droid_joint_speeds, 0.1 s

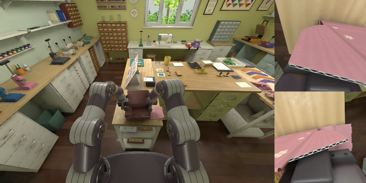R joints -9 47 4 98 -13 14 23, 554 -122 73, 32 0 -95, -2 -100 -1, 0. L joints -6 41 21 79 18 40 -9, 511 96 69, -1 -20 -98, -1 -98 20, 27. Torso joints 771. Base. Camera 19 -1 770, 72 0 -70, 0 -100 0

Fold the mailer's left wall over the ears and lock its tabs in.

[0.00, -0.01, 0.00, 0.01, -0.01, 0.00, 0.02, 1.00, -0.21, 0.05, -0.07, -0.02, -0.76, 0.01, 0.83, 1.00, -0.001, 0.000, 0.000, 0.00]
